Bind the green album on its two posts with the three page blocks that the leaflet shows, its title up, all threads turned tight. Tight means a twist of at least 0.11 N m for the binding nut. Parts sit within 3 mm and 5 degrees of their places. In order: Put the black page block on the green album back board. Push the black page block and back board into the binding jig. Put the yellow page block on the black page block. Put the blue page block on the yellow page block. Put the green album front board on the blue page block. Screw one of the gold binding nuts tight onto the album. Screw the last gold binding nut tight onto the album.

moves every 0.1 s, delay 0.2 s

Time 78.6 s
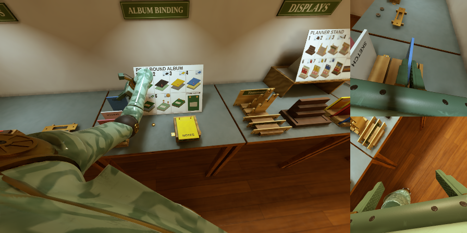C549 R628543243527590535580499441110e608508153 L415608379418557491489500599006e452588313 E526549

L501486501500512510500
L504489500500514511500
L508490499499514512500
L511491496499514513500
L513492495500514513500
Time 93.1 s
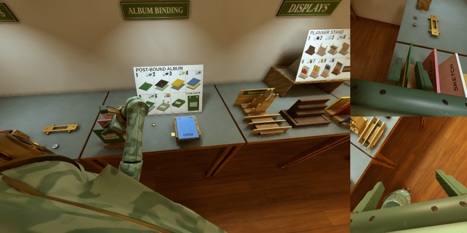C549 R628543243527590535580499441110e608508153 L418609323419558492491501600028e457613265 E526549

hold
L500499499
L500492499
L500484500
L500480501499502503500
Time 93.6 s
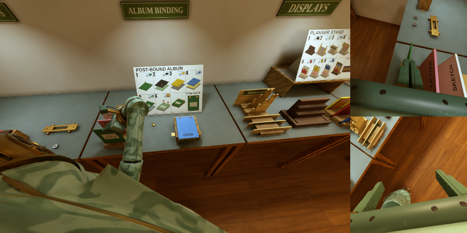C549 R628543243527590535580499441110e608508153 L418609323419558492490500600002e458613265 E526549

L500480501499504506500
L500481501499507510500
L500484501498509513500e492503490
L500485502498510514500e493503486
L502483503498511515500e489503486
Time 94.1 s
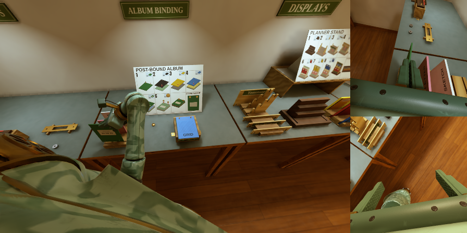C549 R628543243527590535580499441110e608508153 L418599323414551496496501600002e459613267 E526549

L503483502498511515500
L504485502497511515500
L506486502496512515500
L508486502496512515500
L510486502497512515500
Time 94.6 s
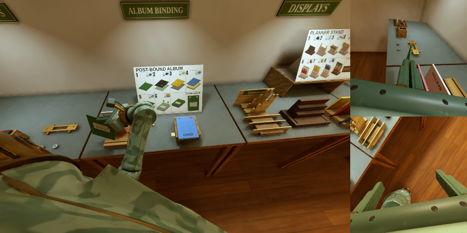C549 R628543243527590535580499441110e608508153 L419591325404526513515507599002e452614260 E526549

L512487503496512514500
L514489503496512514500
L515490503496513514500
L517490502495513514500
L518492502495513513500
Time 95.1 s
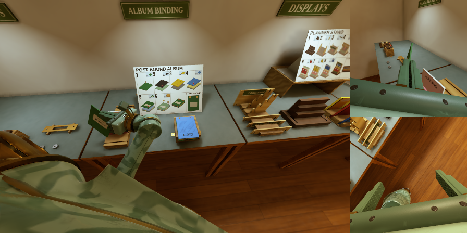C549 R628543243527590535580499441110e608508153 L426584326406502534534521592002e441615254 E526549

L521493502495513513500
L523494502495513513500
L525496502496513513500
L527497502496514513500
L529499502495514513500
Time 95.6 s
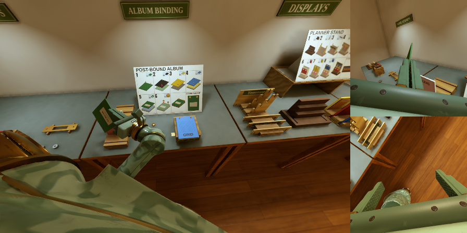C549 R628543243527590535580499441110e608508153 L437580327419484557547540578002e431614251 E526549

L530501502495514512500
L532503502495514512500
L534504501495514512500e491498509
L536505501495515512500
L537507501495515512500
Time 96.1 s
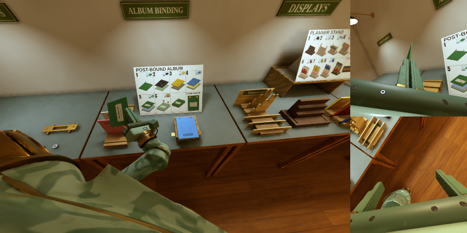C549 R628543243527590535580499441110e608508153 L453580328442474577554559560002e424612252 E526549

L538510501495515511500
L539511501495515511500
L540513500495515512500
L539515500496515512500
L537516500496516511500
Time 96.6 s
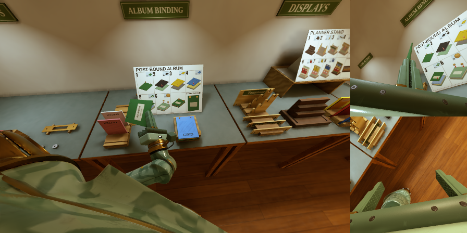C549 R628543243527590535580499441110e608508153 L474585329471472592553575539002e422611257 E526549

L536517500495516511500
L535518500495515511500
L533519500496516510500
L530519499496516510500
L527519499496516511500
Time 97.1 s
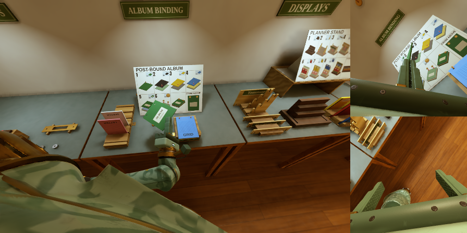C549 R628543243527590535580499441110e608508153 L494594328504478597543588518002e421610264 E526549

L524519499496516511500
L521519499496516510500
L519519499496516510500e489488526
L516519499497516510500
L513518499497517510500
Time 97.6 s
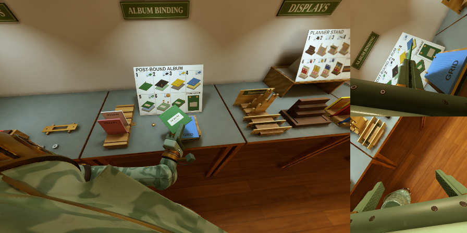C549 R628543243527590535580499441110e608508153 L508603327533487594530595502002e417607274 E526549

L511517499497517510500
L508515499497516509500
L506514498498515509500
L504512498499513508500
L502510499499510506500
